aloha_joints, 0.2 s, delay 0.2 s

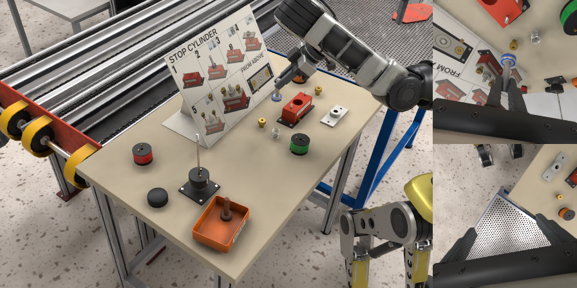R joints 120 19 -93 90 -62 97 -107, 402 -32 1092, 0 0 -100, 0 100 0, 110. L joints -18 128 8 137 78 -83 138, 324 409 962, 13 60 -79, -98 22 0, 13. Torso joints 361. Base. Camera -681 773 1699, 72 -12 -68, -17 -99 0
[-0.317, 2.228, 0.141, 2.383, 1.365, -1.442, 2.412, 0.12, 2.094, 0.326, -1.616, 1.577, -1.074, 1.689, -1.872, 1.00, 0.361, 0.000, 0.000, 0.000]

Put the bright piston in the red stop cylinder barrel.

[-0.777, 2.398, 0.599, 2.227, 1.524, -1.551, 2.689, 0.00, 2.093, 0.326, -1.617, 1.578, -1.074, 1.687, -1.872, 1.00, 0.361, 0.000, 0.000, 0.000]
